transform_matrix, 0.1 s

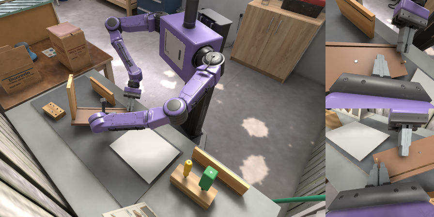R 429 62 814, 50 70 -51, 86 -48 19, 7. L 520 67 822, -44 -63 -64, -81 58 -1, 0. Base. Camera 644 773 1624, -35 -58 -74, -88 48 4
right matrix: 0.115 0.857 0.503 0.429 0.535 -0.480 0.695 0.062 0.837 0.189 -0.513 0.814; gripper: 0.007
left matrix: -0.376 -0.813 -0.445 0.520 -0.513 0.582 -0.631 0.067 0.772 -0.009 -0.636 0.822; gripper: 0.000
base: 0.000 0.000 0.000

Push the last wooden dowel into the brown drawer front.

right matrix: 0.126 0.857 0.500 0.431 0.542 -0.482 0.689 0.062 0.831 0.184 -0.525 0.807; gripper: 0.006
left matrix: -0.374 -0.813 -0.447 0.522 -0.522 0.583 -0.623 0.068 0.766 0.000 -0.642 0.815
